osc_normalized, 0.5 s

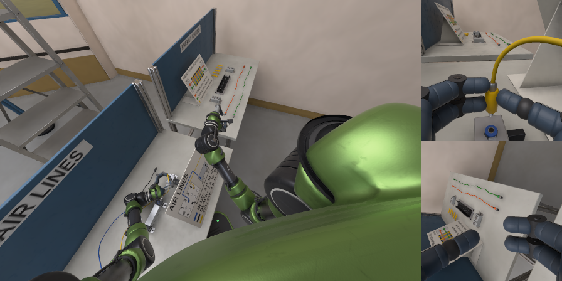R 518 -307 400, 45 -68 -57, -69 14 -71, 24, tips 0 -21 129, 12 20 130, -12 20 131. L 481 70 100, 58 -81 -5, -81 -58 -7, 7, tips 0 13 127, 12 -10 129, -12 -11 131. Base. Camera 97 -30 949, 49 -24 -84, -44 -90 0

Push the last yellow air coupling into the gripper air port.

[0.000, 0.000, 0.000, 0.000, 0.000, 0.000, 0.62, 0.000, 0.000, 0.000, 0.000, 0.000, 0.000, 0.000, 0.000, 0.000, -0.006, 0.008, -0.083, -0.019, 0.030, -0.082, 1.00, 0.000, 0.000, 0.000, 0.000, 0.000, 0.000, 0.000, 0.000, 0.000, 0.000, 0.000, 0.000]
